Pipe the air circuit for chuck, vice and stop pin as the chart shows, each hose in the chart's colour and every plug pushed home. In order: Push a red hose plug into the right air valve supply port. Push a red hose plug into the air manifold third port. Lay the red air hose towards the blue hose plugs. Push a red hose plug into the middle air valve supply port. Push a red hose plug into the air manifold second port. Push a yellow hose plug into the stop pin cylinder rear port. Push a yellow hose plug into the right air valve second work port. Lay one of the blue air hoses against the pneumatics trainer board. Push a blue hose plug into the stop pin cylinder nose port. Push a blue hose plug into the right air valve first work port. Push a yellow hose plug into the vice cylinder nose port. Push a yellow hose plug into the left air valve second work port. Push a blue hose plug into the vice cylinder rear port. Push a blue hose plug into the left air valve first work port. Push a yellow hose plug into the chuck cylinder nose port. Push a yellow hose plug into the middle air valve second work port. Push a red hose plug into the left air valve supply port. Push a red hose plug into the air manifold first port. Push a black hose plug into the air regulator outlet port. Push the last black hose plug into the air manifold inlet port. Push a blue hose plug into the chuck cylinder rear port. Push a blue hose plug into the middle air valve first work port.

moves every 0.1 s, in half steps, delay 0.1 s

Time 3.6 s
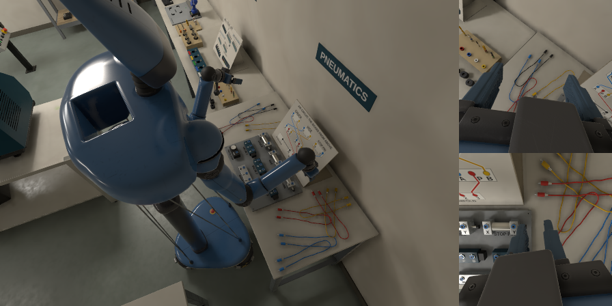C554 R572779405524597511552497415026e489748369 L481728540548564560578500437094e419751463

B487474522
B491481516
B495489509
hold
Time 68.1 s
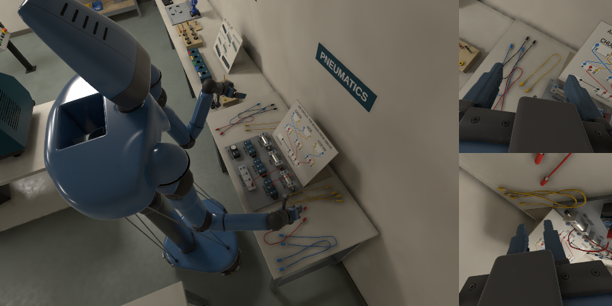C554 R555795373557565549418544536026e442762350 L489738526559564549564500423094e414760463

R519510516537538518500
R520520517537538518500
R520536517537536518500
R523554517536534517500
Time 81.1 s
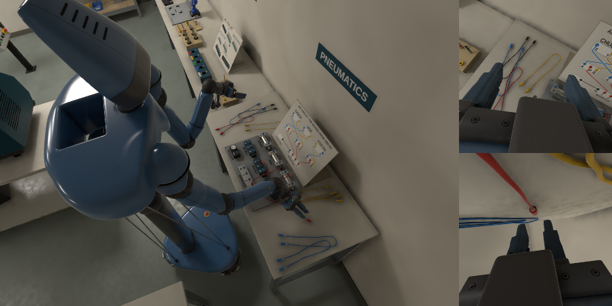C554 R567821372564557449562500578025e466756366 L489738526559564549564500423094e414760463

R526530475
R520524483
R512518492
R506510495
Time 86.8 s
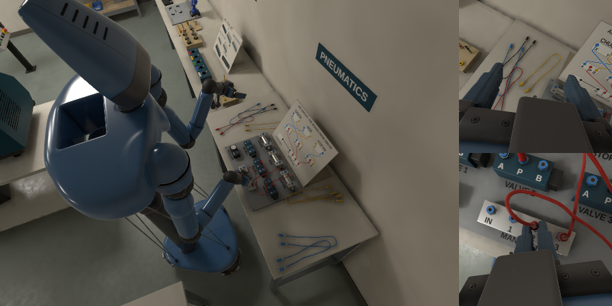C554 R496816430537582543576500435011e430761338 L489738526559564549564500423094e414760463

R500522500
R500526500
R499528498
R499526498
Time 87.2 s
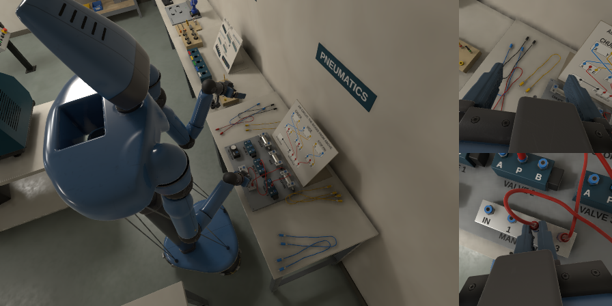C554 R496818430539581544576499435012e429761338 L489738525559564549564500423094e414760462

hold
hold
hold
R499510498497500505515
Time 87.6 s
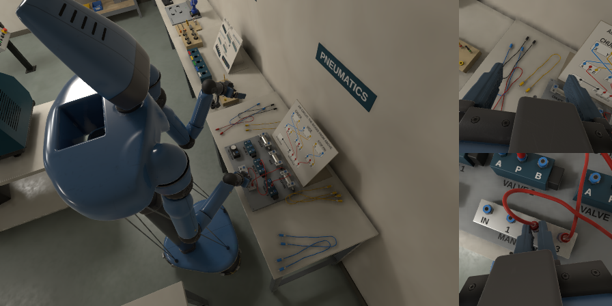C554 R496819430539580545576499435011e429761337 L489738525559564549564500423094e414760462

R499502498
R499500498
hold
hold
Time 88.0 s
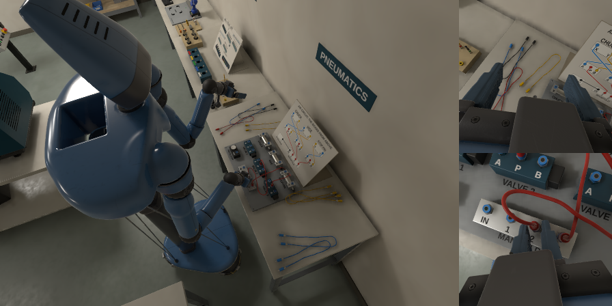C554 R496819430537582544576500435026e430761338 L490739526559564549564500423094e414760463

hold
hold
hold
hold
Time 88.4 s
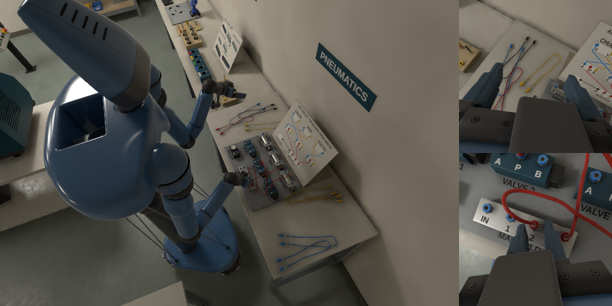C554 R496819429537582544576500435026e430761338 L489738526559564549564500423094e414760463

hold
R493474492499498498500
R488444484497496497500
R489416475495494494500
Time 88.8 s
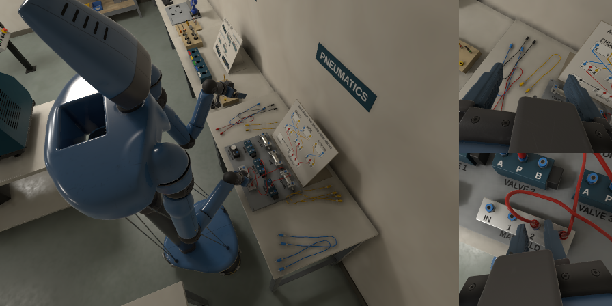C554 R495812428537582544577499436026e428760336 L489738526559564549564500423094e414760463

R492398470492492491500
R507392465485486486500
R524400464479478479500
R545422467472472474500
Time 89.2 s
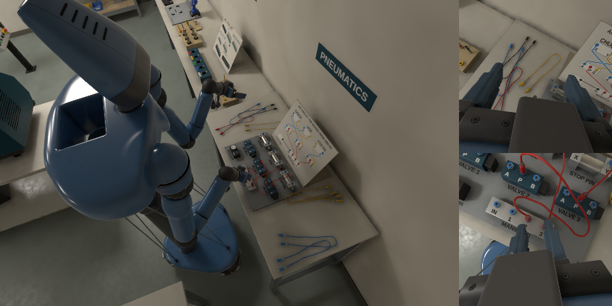C554 R496790420542582540583484446026e426760334 L489738526559564549564500423094e414760463

R565446471468470472500
R577470476465470472500
R582486479464470473500
R585494482464468473500
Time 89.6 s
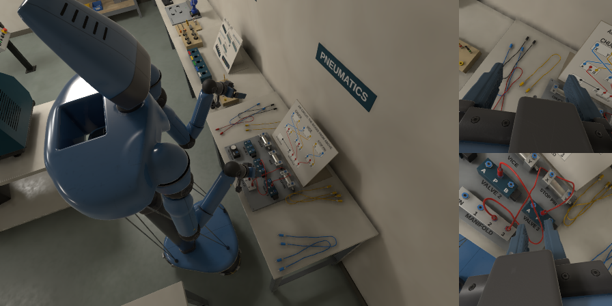C554 R512782415551581530586455475026e430761342 L489738526559564549564500423094e414760463

R588496483462468474500
R589498481461470476500
R589498481459470477500
R591498483458470478500
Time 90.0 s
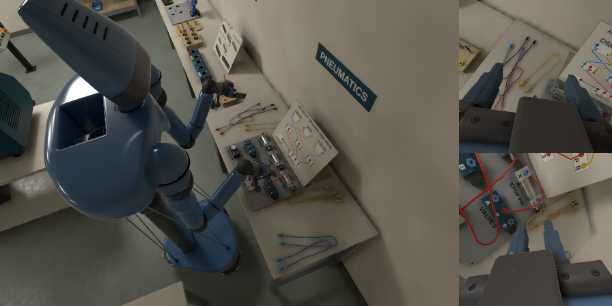C554 R531781411559578520578438511026e439762351 L489738526559564549564500423094e414760463

R593498483459472480500
R594498480457472481500
R594498480456472482500
R592498482454472484500
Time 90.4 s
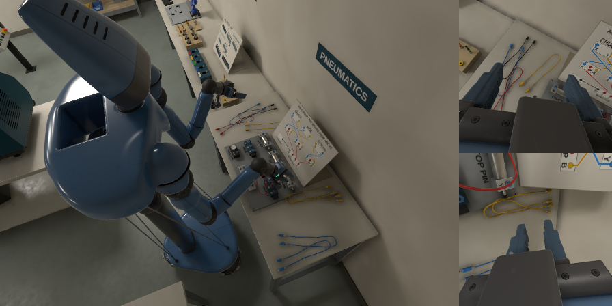C554 R552781407567573509562437548026e450761358 L489738526559564549564500423094e414760463

R592498482456472485500
R592498482454474487500
R592498482453476488500
R595498482451476489500
